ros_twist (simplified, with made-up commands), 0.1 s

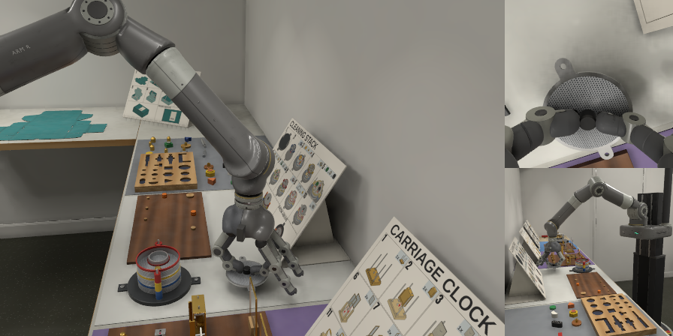R 618 -262 40, 1 0 -100, 66 -75 0, 13, tips 0 -21 157, 30 112 167, 0 16 159, -30 107 171. Base. Camera 188 -901 613, 52 76 -38, 83 -56 2

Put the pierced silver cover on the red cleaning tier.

twist: {linear: {x: -0.143, y: 0.095, z: 0.132}, angular: {x: 0.00, y: 0.00, z: 0.00}}
gripper: {position: 0.000}
thumb: {thumb_x: 0.000, thumb_y: 0.000, thumb_z: 0.000}
index: {index_x: 0.000, index_y: -0.020, index_z: 0.015}
middle: {middle_x: 0.000, middle_y: 0.000, middle_z: 0.000}
ring: {ring_x: 0.000, ring_y: 0.000, ring_z: 0.000}
cmd_vel: {linear: {x: 0.000, y: 0.000}, angular: {z: 0.00}}
